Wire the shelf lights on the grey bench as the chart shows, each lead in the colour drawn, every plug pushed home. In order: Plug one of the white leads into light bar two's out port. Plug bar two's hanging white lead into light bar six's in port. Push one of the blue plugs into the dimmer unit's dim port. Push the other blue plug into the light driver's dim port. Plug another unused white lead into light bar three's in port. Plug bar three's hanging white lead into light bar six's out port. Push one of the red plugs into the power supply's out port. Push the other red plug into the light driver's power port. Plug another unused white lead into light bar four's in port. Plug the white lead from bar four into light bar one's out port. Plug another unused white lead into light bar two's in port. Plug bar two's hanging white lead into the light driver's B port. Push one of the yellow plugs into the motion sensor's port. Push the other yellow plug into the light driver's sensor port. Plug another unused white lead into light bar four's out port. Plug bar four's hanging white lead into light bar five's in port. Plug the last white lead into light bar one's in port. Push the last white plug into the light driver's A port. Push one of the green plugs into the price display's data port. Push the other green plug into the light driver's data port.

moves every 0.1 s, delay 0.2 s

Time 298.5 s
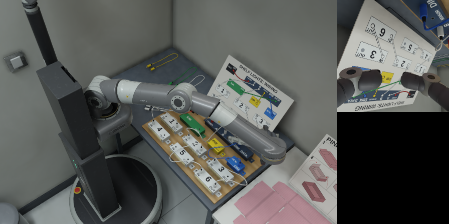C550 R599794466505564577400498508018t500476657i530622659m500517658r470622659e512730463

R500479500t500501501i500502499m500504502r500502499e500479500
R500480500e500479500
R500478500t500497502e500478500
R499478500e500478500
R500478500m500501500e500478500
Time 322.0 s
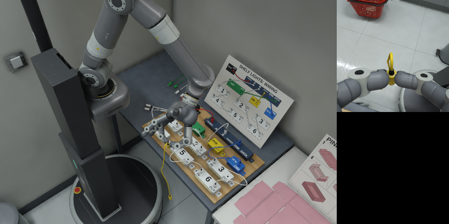C550 R498758422458571443418497557006t500483658i530594676m500512661r470595676e465636485

R520540516502494496500
R521536518501495497500
R524533520500495498500
R528530523499495499500
R523522520499496500500
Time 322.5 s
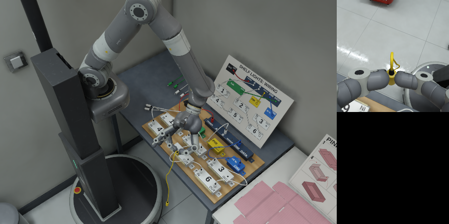C550 R509780431467574441413500549006t500483658i530594676m500512661r470595676e481645485

R511510510
hold
Rt500515490i500500501m500477485r500499501
Rt500512492i500498502m500482489r500497501
R502501502t500508495i500496502m500487493r500496502
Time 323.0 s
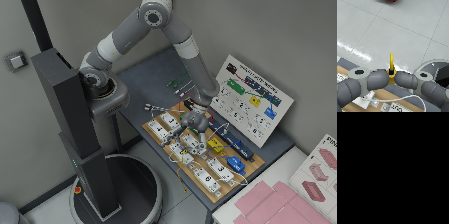C550 R515786436469573439411500546006t500483658i530594676m500512661r470595676e488650488

R514508512498499500500i500498501r500498501
R530515524496497501500r500501500
R540517532495496503500i500502499e530530519
R541515534494497503500r500502499e529532521
R539513532494498502500t500509494i500502499m500486492e526534525
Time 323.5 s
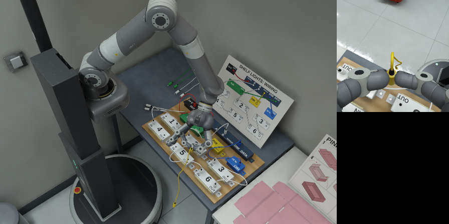C550 R527791445469570435410500543006t500483658i530592677m500512661r470593677e496659493

R539513532494497502500t500510493m500484490e524537526
R536518530494497503500t500508495i500500499m500487493
R531523526495498502500t500509494m500486492
R525522520496498501500t500510493i500501500m500484490
R521518517497498501500t500510494i500501500m500484491
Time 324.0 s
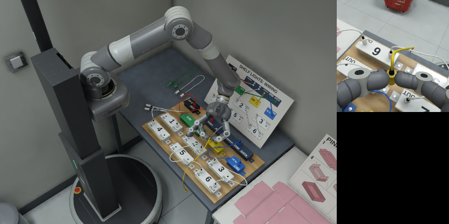C550 R548800461468560427408500540006t500483658i530593676m500512661r470594676e510680506

R520513516497498501500t500508495i500500501m500487493r500499500
R519510516497498501500
R515512513498499501500r500501500
R510516508498499501500r500501500
R505516503i500500499
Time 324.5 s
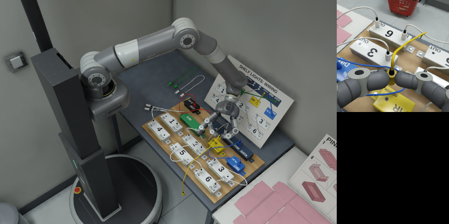C550 R558808470468555423407500538006t500483658i530594677m500512661r470593676e515696514

R502512501m500486492
R500506500
hold
R500500500
hold
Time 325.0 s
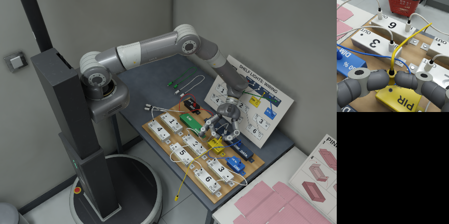C550 R560814471469554422407500537006t500483658i530594676m500512661r470594676e516702516

hold
hold
hold
hold
hold
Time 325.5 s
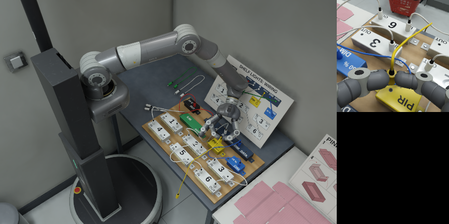C550 R560814471469554422407500537006t500483658i530594676m500512661r470594676e516702516

hold
hold
hold
hold
R500513501497499500500
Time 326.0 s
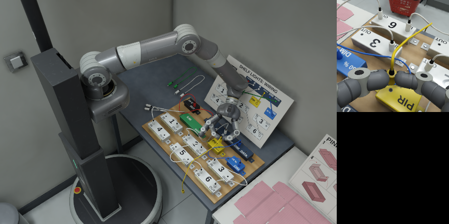C550 R560814471469554422407500537006t500483658i530594676m500512661r470594676e516702516

R499524501495498501500
R499522501t500509495m500485491
R500512500499499500500m500486492
R500506500t500508495
R500505500
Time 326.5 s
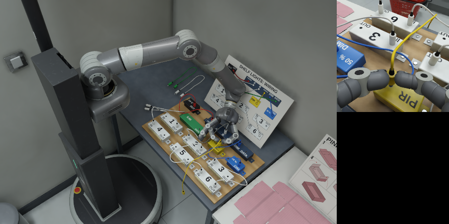C550 R560822471470550419406500535006t500483658i530594676m500512661r470594676e517712518

R500504501
R500503500
hold
R500502500t500510494m500484490
Rt500511494i500501500m500481489
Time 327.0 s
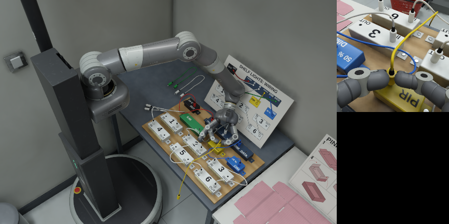C550 R560823471470550419406501535006t500483658i530594676m500512661r470594676e517713518

Rt500513493m500479487
Rt500514491m500477485
Rt500516490m500475483
Rt500517489m500474482
R500502500
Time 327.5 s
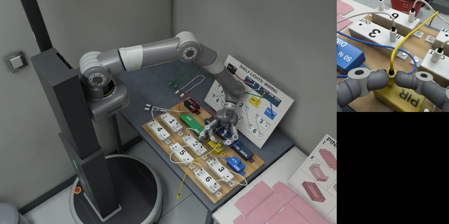C550 R560823471470550419406501535006t500483659i530595676m500512661r470594676e517713518

R500503500
R500505499
R499506499
R499507499
R500508499
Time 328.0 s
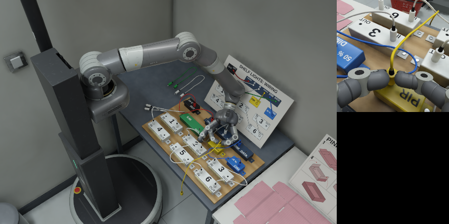C550 R560824471470550419406501535006t500483659i530595676m500512661r470594676e517714518

R500509499
R499508499
R499507499
hold
R500504499
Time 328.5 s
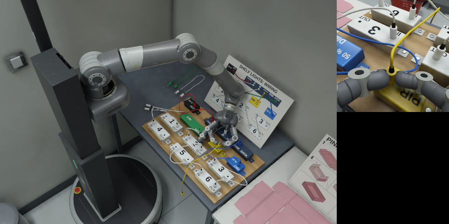C550 R560826471470550419406501535006t500483659i530595676m500512661r470594676e518716518

hold
hold
hold
hold
R500503500
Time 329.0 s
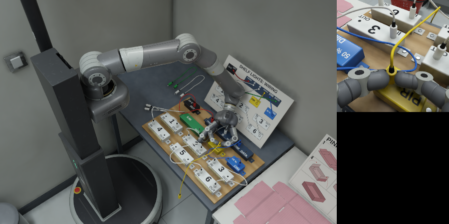C550 R560826471470550419406501535006t500483659i530595676m500512661r470594676e518716518

R500502500r500501500
Rt500512492i500507497m500481487r500508496
Rt500502497i500520489m500496495r500519490
Rt500496500i500522486m500506499r500522486
Rt500495500i500522484m500508500r500520486
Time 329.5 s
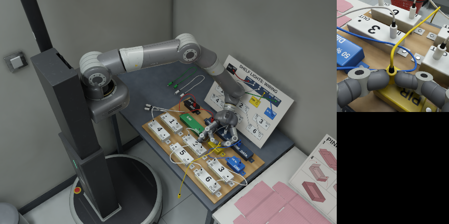C550 R560826471470550419406501535006t500483658i530603672m500512660r470603673e518716518

Rt500494500m500509501r500511491
Rt500497500m500504501r500509492
Rm500501500
Rr500503497
Rr500505496
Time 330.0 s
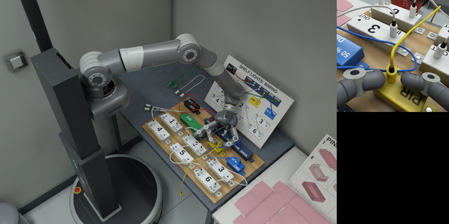C550 R560827471470550419406501535019t500478658i530624657m500520660r470621660e518716518

hold
Rr500503497
Rr500502498
Rr500503497
Rr500504496
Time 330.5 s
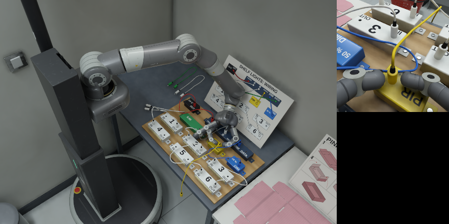C550 R560827471470550419406501535019t500478658i530625657m500520660r470622659e518716518

Rr500505495
Rt500498500m500501500
R499493502r500506494
R499483504t500499500r500507494e498483498
R496470502m500501500
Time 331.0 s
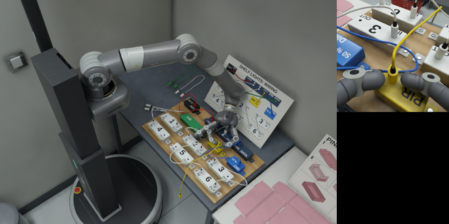C550 R560826470470550419406501535021t500477658i530625657m500521660r470622659e517715518

R492461497r500500501
R489456494r500497503
R488453494
R487451494r500498502
R486451493
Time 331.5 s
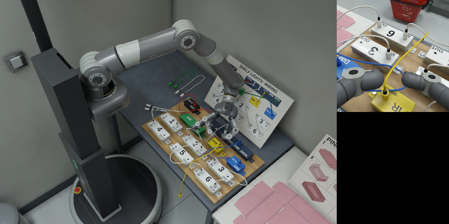C550 R556804469471551419406501534022t500476658i530625657m500522660r470626656e513693517

R486451493e482458493
R486451493
R487453493
R488457494
R491465495
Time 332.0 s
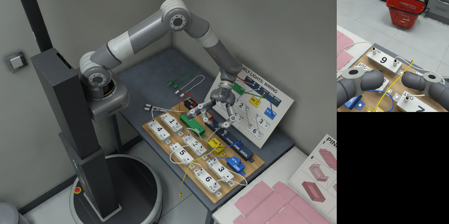C550 R548777466471551419406501534022t500476658i530625657m500522660r470625657e502669514

R493475496
R496486498
hold
hold
R500500499
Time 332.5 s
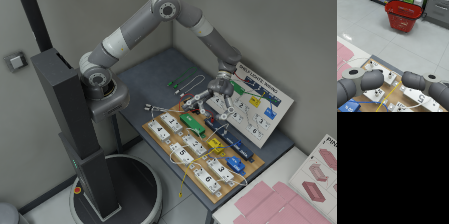C550 R545765464470551419406501535022t500476658i530625657m500522660r470625657e495660513

hold
hold
R500499499
hold
hold
hold
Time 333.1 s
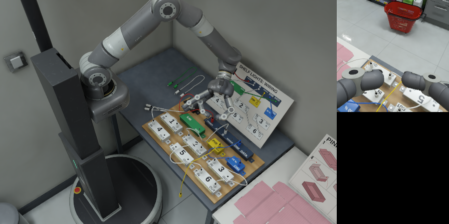C550 R545765464470550419406501535022t500476658i530625657m500522660r470625657e495660513

R500502500
R500508500e500508498
R500514500e500515498
R500519500e500519500
R500523501e502521501
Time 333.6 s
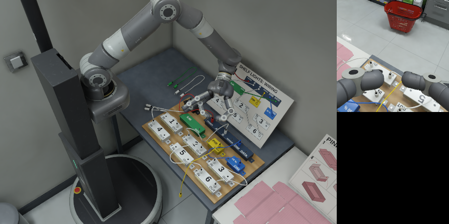C550 R545769463470550419406500535022t500476658i530625657m500522660r470625657e496664513

R500524500e502522500
R500522500e501521500
R500519500e499519500
R500518500e499519500
R500519500e499519500
